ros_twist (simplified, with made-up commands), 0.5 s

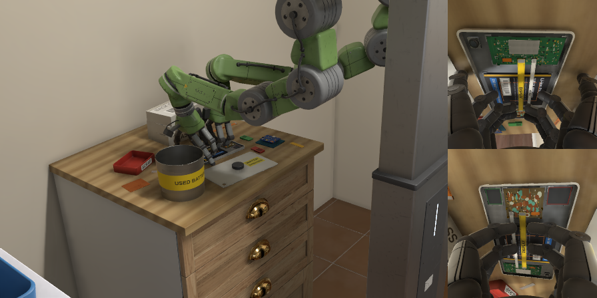R 510 94 911, 13 9 -99, -98 13 -12, 13, tips 19 -15 131, 18 15 130, -18 15 130, -18 -15 131. L 519 151 909, -1 -27 -96, 99 -13 2, 126, tips 19 90 138, 18 -90 139, -18 -48 142, -18 35 144. Base. Camera -632 1231 1628, 63 -65 -41, -74 -67 -6

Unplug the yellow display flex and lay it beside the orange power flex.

right_twist: {linear: {x: 0.001, y: 0.000, z: -0.023}, angular: {x: 0.00, y: 0.00, z: 0.00}}
right_gripper: {position: 0.013}
right_thumb: {thumb_x: 0.000, thumb_y: 0.000, thumb_z: 0.000}
right_index: {index_x: 0.000, index_y: 0.000, index_z: 0.000}
right_middle: {middle_x: 0.000, middle_y: 0.000, middle_z: 0.000}
right_ring: {ring_x: 0.000, ring_y: 0.000, ring_z: 0.000}
left_twist: {linear: {x: 0.000, y: 0.000, z: 0.000}, angular: {x: 0.00, y: 0.00, z: 0.00}}
left_gripper: {position: 0.126}
left_thumb: {thumb_x: 0.000, thumb_y: 0.000, thumb_z: 0.000}
left_index: {index_x: 0.000, index_y: 0.000, index_z: 0.000}
left_middle: {middle_x: 0.000, middle_y: 0.000, middle_z: 0.000}
left_ring: {ring_x: 0.000, ring_y: 0.000, ring_z: 0.000}
cmd_vel: {linear: {x: 0.000, y: 0.000}, angular: {z: 0.000}}
